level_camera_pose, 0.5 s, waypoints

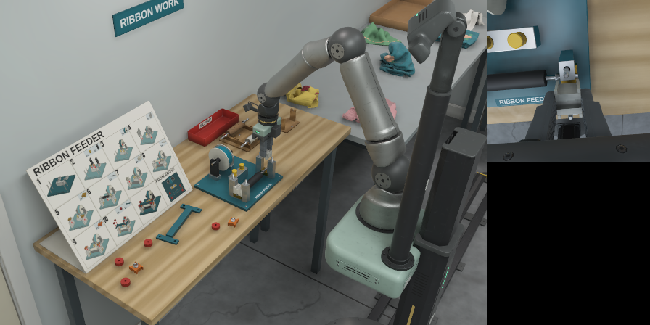R 90 1059 1554, 0 100 0, 58 0 82, 25. Base. Camera 1174, 1 58 81, 100 -1 0
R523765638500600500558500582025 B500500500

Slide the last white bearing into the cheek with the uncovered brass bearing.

R523771638500600500558500582019
